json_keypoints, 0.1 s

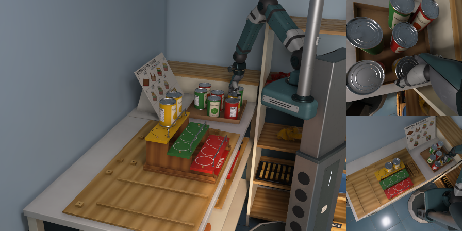R 489 -97 96, -58 16 -80, 77 -21 -60, 83, tips 20 34 126, 23 130 111, 4 134 117. Base. Camera -896 1641 969, 68 -61 -41, -67 -75 1
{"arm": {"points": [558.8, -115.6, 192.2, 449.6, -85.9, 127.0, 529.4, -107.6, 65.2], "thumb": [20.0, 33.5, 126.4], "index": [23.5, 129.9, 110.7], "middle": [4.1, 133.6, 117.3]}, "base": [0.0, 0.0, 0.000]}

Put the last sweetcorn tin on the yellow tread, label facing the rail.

{"arm": {"points": [559.2, -115.1, 196.0, 455.6, -87.0, 126.5, 523.8, -105.5, 73.5], "thumb": [19.9, 60.1, 117.6], "index": [23.0, 122.1, 115.9], "middle": [4.0, 133.9, 117.3]}}
